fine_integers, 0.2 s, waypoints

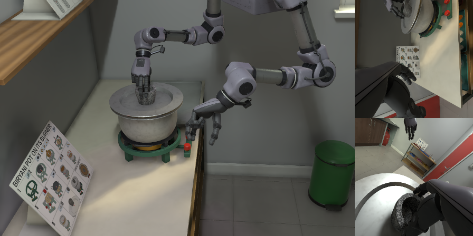R 365 -231 319, 2 0 -100, 51 86 1, 96, tips 15 -13 122, 26 106 124, 5 106 125, -11 40 65, -27 38 58. L 375 310 381, 50 40 -77, -45 88 16, 64, tips 15 -7 124, 24 -86 125, 5 -86 125, -11 -40 66, -27 -38 59. Base. Camera 888 1307 1122, -34 -79 -51, -91 42 -4
36534,-23134,31939,8267,30112,54,9600,1532,-1297,12244,2601,10622,12370,500,10598,12520,-1134,4033,6519,-2719,3820,5840,37481,31009,38109,-5168,24404,4047,6393,1493,-741,12423,2409,-8629,12520,500,-8640,12499,-1133,-4032,6601,-2712,-3797,5925,0,0,0

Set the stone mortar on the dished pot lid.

36604,-23011,34939,8136,30148,55,9598,1532,-1197,12344,2600,10608,12472,500,10539,12601,-1148,4004,6602,-2739,3791,5963,37489,30991,38118,-5168,24404,4046,6428,1506,-768,12418,2436,-8668,12521,500,-8692,12498,-1139,-4034,6583,-2734,-3802,5866,-14,-17,0
